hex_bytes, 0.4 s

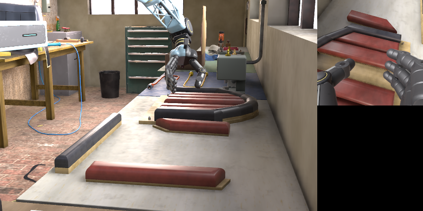R 105 268 1601, 3 73 -68, -100 0 -4, 69, tips 0 -47 176, 30 45 178, 0 45 178, -30 45 178. Camera 394, 0 22 98, 100 0 0

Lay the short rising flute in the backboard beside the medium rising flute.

95475696F5BF69FAA18A4800800800800800800800800800800800800
